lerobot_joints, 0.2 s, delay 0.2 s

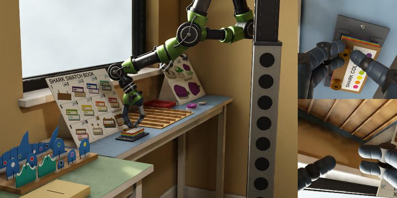R joints -37 -28 122 -51 -79 -62, 382 -132 1002, 50 15 -85, -39 92 -7, 27, tips 0 -22 129, 12 21 130, -12 22 130. L joints 4 13 55 -7 -107 -11, 436 258 808, 1 0 -100, -99 12 -1, 6, tips 0 12 145, 12 -11 147, -12 -10 146. Torso joints 811. Base. Camera -15 2164 1270, 19 -97 -18, -98 -20 0
{"right_j1.pos": -36.7, "right_j2.pos": -28.2, "right_j3.pos": 121.7, "right_j4.pos": -50.7, "right_j5.pos": -78.8, "right_j6.pos": -62.2, "right_grip.pos": 21, "right_thumb_x.pos": 0.0, "right_thumb_y.pos": -22.5, "right_thumb_z.pos": 129.0, "right_index_x.pos": 11.5, "right_index_y.pos": 21.5, "right_index_z.pos": 130.3, "right_middle_x.pos": -11.5, "right_middle_y.pos": 21.9, "right_middle_z.pos": 130.3, "left_j1.pos": 4.0, "left_j2.pos": 12.9, "left_j3.pos": 55.0, "left_j4.pos": -7.1, "left_j5.pos": -106.8, "left_j6.pos": -10.6, "left_grip.pos": 5, "left_thumb_x.pos": 0.0, "left_thumb_y.pos": 12.2, "left_thumb_z.pos": 144.6, "left_index_x.pos": 11.5, "left_index_y.pos": -11.4, "left_index_z.pos": 146.8, "left_middle_x.pos": -11.5, "left_middle_y.pos": -10.5, "left_middle_z.pos": 146.1, "t1.pos": 810.7, "forward.pos": 0.0, "left.pos": 0.0, "turn_left.pos": 0.0}

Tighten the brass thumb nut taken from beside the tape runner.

{"right_j1.pos": -36.7, "right_j2.pos": -28.2, "right_j3.pos": 121.8, "right_j4.pos": -50.7, "right_j5.pos": -78.9, "right_j6.pos": -62.2, "right_grip.pos": 22, "right_thumb_x.pos": 0.0, "right_thumb_y.pos": -23.4, "right_thumb_z.pos": 128.9, "right_index_x.pos": 11.5, "right_index_y.pos": 21.6, "right_index_z.pos": 130.3, "right_middle_x.pos": -11.5, "right_middle_y.pos": 22.0, "right_middle_z.pos": 130.4, "left_j1.pos": -3.6, "left_j2.pos": 6.3, "left_j3.pos": 63.5, "left_j4.pos": -33.6, "left_j5.pos": -92.5, "left_j6.pos": -53.8, "left_grip.pos": 0, "left_thumb_x.pos": 0.0, "left_thumb_y.pos": 3.0, "left_thumb_z.pos": 140.8, "left_index_x.pos": 11.5, "left_index_y.pos": -1.4, "left_index_z.pos": 142.8, "left_middle_x.pos": -11.5, "left_middle_y.pos": -2.6, "left_middle_z.pos": 143.4, "t1.pos": 810.7, "forward.pos": 0.0, "left.pos": 0.0, "turn_left.pos": 0.0}
